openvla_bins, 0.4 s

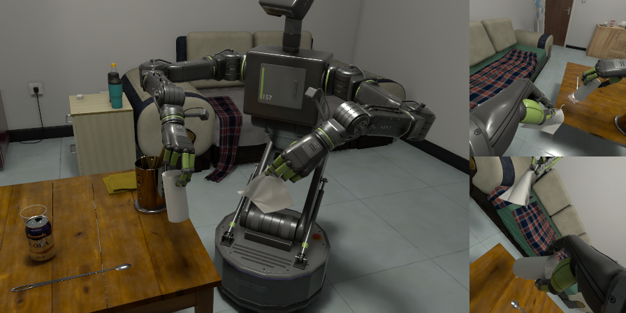R -149 56 1022, -22 97 13, 53 23 -82, 50, tips 15 10 124, 24 74 125, 7 77 126, -10 43 56, -22 42 51. L 89 37 957, -58 52 63, 54 -33 77, 0, tips 15 -39 125, 18 -52 126, 6 -45 63, -10 -43 56, -22 -42 51. Camera 1323, 5 -90 -43

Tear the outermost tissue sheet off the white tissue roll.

119 163 138 157 152 171 94 128 128 128 128 128 128 128 128 128 128 128 128 128 128 128 128 128 128 128 128 128 1 128 128 128 128 128 128 128 128 128 128 128 128 128 128 128
